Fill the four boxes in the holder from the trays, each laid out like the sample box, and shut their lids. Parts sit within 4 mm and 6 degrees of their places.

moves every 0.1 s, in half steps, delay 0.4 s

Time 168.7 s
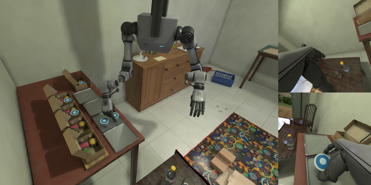C537 R465684426529596496499496400033t514513624i523576625m505544568r489541560l473539555e481649525 L595658420496598483525518595096t515512623i526395624m505394625r484394622l460398603e633641523

R437428463
R412444448
R396464438
R394480432
R397496429
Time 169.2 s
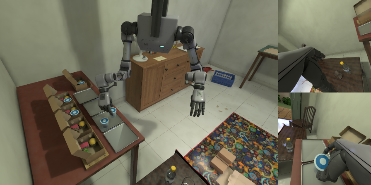C537 R460669423528596496499496400033t515512624i523576625m505544567r488541560l473539554e477648521 L595658420496598483525518595096t515512623i526395624m505394625r484394622l460398603e633641523

R402506430
R419512437
R436514449
R460512466
R476508480
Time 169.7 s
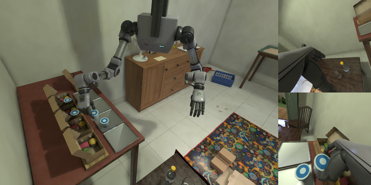C537 R433663406529596497500497400033t515512624i523576625m505544567r488541560l473539554e454635505 L595658420496598483525518595096t515512623i526395624m505394625r484394622l460398603e633641523

hold
hold
hold
hold
hold
